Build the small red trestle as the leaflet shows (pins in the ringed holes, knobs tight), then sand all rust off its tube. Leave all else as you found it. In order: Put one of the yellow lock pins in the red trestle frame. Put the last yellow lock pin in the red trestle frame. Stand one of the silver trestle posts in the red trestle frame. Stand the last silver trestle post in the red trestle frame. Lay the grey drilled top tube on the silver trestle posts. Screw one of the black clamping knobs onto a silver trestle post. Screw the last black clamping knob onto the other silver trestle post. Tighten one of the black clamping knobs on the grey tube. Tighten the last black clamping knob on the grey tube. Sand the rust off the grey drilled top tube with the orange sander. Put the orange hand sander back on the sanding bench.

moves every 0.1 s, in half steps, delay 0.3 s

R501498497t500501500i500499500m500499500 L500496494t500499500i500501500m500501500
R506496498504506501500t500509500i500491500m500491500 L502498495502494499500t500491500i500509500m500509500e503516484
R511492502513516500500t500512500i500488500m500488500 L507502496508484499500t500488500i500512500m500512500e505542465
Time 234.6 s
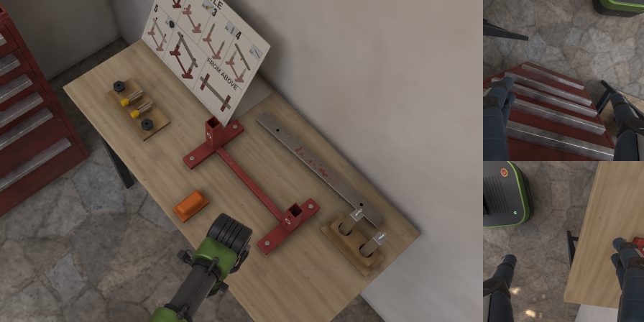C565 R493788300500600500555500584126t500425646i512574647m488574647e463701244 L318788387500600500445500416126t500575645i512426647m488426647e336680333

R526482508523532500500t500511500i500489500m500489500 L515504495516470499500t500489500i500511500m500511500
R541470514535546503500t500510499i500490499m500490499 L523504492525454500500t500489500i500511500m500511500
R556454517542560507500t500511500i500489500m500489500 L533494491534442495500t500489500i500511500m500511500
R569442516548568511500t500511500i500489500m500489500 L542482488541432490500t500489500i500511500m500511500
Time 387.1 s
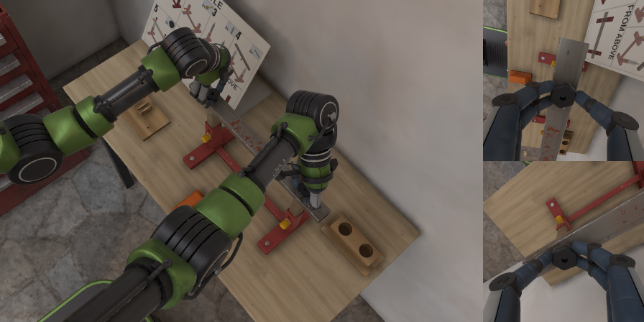C565 R544747345500600500476500597027t500477645i512521647m488522647e486679294 L492747406500600500569500573027t500523645i512479647m488480647e408703345

R496498495499354498500t500499499 L499498498502354499500
R498498494499348498500 L500496500503348501500t500500499
R499498496499348498500i500502500 L500496500504346501500
R499498496501346497500 L500496500503346501500t500500499
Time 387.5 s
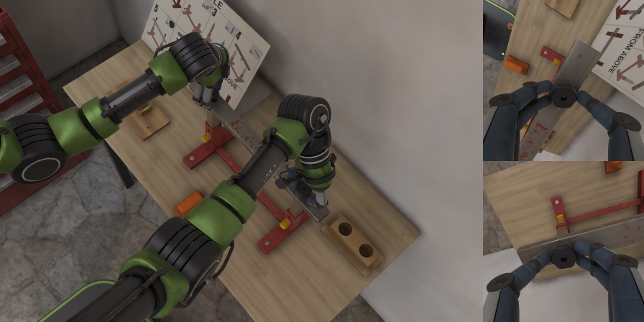C565 R544747346499600501434499575033t500474645i512524647m488525647e479690288 L491747406500600498528502596032t500526645i512476647m488477647e414700345

R499498498501348497500t500500501 L498496501503346501500
R499496496503348497500 L498496501501346502500
R501496497502368495500 L496494499501368504500
R502496499503410497500 L494492500501410504500
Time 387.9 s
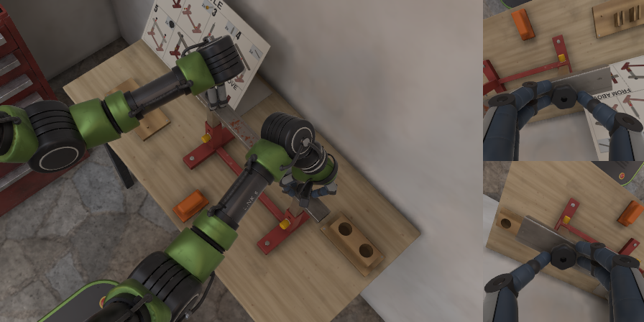C565 R544747345498600500400498503034t500474645i512525647m488526647e473700277 L492747406501600499449501586033t500526644i512476647m488476647e425690350

R502496499503452497500 L493494498
Lt500499500
Rt500499500 Li500498500m500498500
L495496498500498500500t500500501
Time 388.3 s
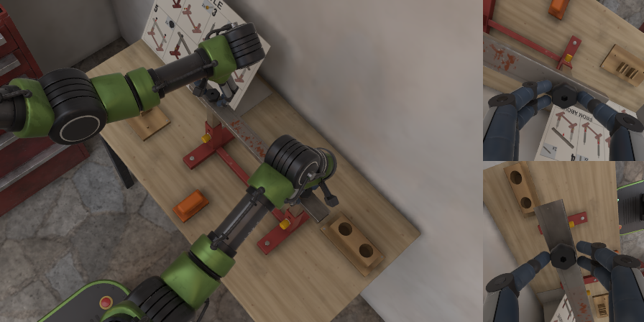C565 R544747346500600499418499442034t500474646i512526647m488526647e472703271 L492747406500600500407500538033t500526644i512476647m488476647e433678356

hold
Lt500501501
hold
hold
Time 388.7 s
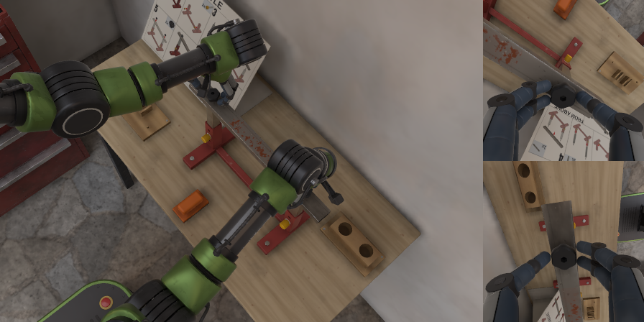C565 R544747345500600500421500438035t500473646i512526647m488526647e472703271 L492747406500600500406500533035t500526645i512474647m488475647e434677357

hold
R496500499 L497500499
hold
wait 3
R497498499500502500500t500505500i500495500m500494500 L495498498500504500500t500495500i500506500m500505500
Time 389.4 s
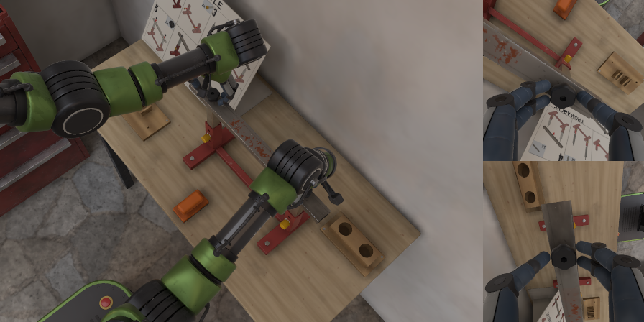C565 R544747345500600500421500438035t500473646i512526647m488526647e472703271 L492747406500600500406500533035t500527645i512474647m488474647e434677357

R499498498500506500500 L495496498500506500500
R499498498500510500500t500505500i500495500m500494500 L495498498500510500500t500495500m500505500
R499498498500518500500t500504499i500498499m500497499 L497498497500516500500t500497499i500502499m500502499
R497498499500550500500t500511496i500493498m500492497 L497498499500550500500t500490496i500508497m500507497
R497498499500588500500t500517493i500489496m500487495 L497498499500588500500t500484493i500513495m500512495
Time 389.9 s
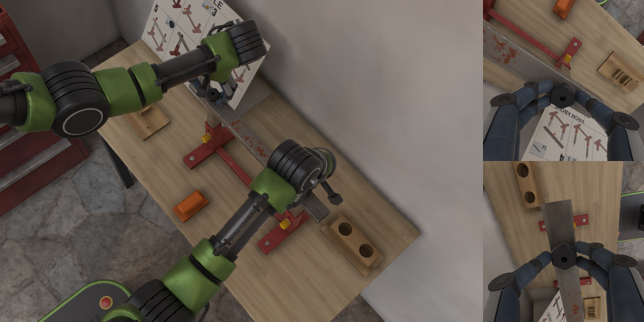C565 R544747346500600500420500440029t500476646i512522647m488522647e472703271 L492747406500600500406500535029t500524646i512478647m488478647e434678357

R497498499500620500500t500515494 L497498499500620500500t500483493i500514495m500513495
R497496499499636498500t500516494i500488496m500486495 L497496499502636499500t500483494m500513496
R499496498499642498500t500517494i500487496m500485495 L497496499502642499500
R499496498499644498500t500518494i500486496 L497494499502644499500
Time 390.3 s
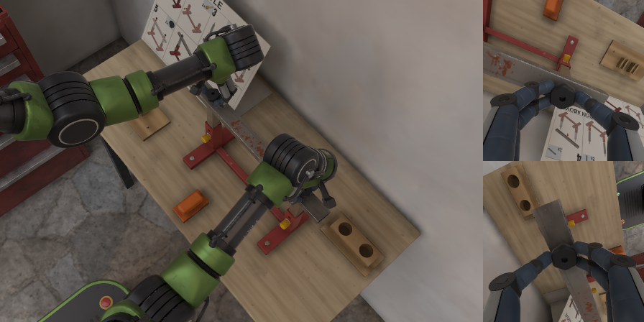C565 R544747345499600500404499472025t500478645i512521646m488521647e472702274 L492747406500600499425501566026t500522644i512479646m488479646e429685353

R499496498497646499500m500484495 L497496499502646499500
R499496498497646499500 L497496499502646499500
R499496496497646499500i500487496m500485495 L497496499503646497500
R499494496497640499500 L498494501503638497500
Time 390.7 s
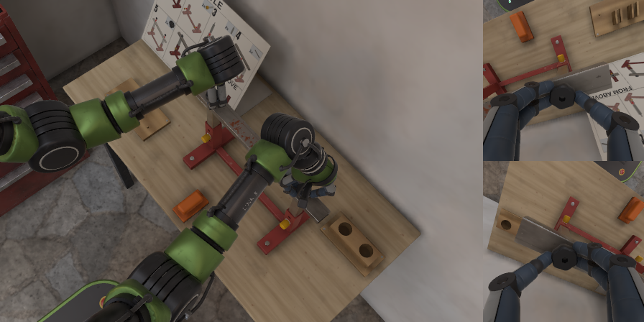C565 R544747345499600501411498545025t500478645i512520646m488521646e476694283 L492747406499600498490501600025t500522644i512479646m488479646e418697347

R498494494496604499500 L500494500503602497500
R498494494496562499500t500516494i500488496m500486495
L500494500501526497500
hold
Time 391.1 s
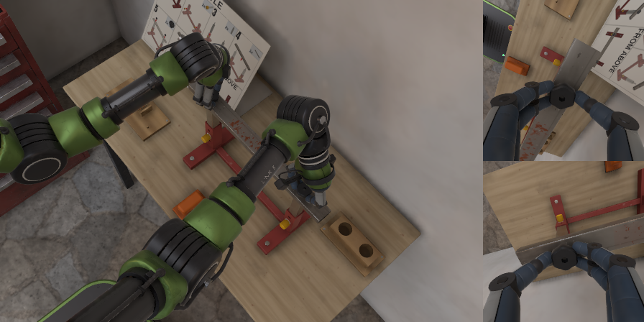C565 R544747346500600501463499593025t500478645i512520646m488521646e484682293 L492747406499600500559501581025t500522644i512479646m488479646e409702345

hold
hold
hold
hold
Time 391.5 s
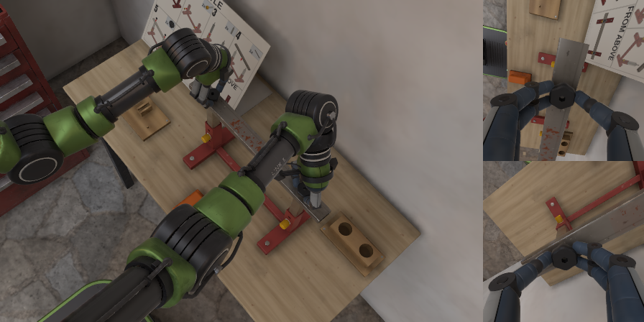C565 R544747346500600500474500597025t500478645i512520646m488521646e486679294 L492747406500600500568500574025t500522644i512479646m488479646e408703345

hold
R498494494 L497494497
R498492494 L497492497
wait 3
R496494495500506500500t500512496i500491497m500489497 L499492496500506500500t500488496i500510497m500510497
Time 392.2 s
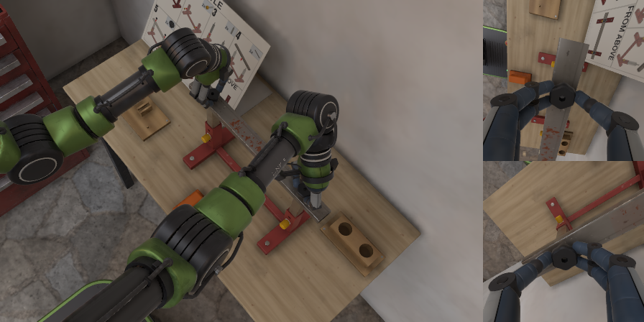C565 R544747345500600500474500597025t500478645i512520646m488521646e486679294 L492747406500600500567500574025t500522644i512479646m488479646e408703345

Rt500504499i500497499m500496499 L499492496500504500500t500496499i500504499m500504499
R496494495500468500500t500499500i500501500m500501500 L497494497500468500500t500501500i500499500m500499500
R497494497502420499500t500498500i500502500m500502500 L497494497500420500500t500502500i500498500m500498500
R497496497502378499500t500497500i500503500m500503500 L497496497500380500500t500502500i500498500m500498500
R498498494500358500500 L497498497502358499500i500498500
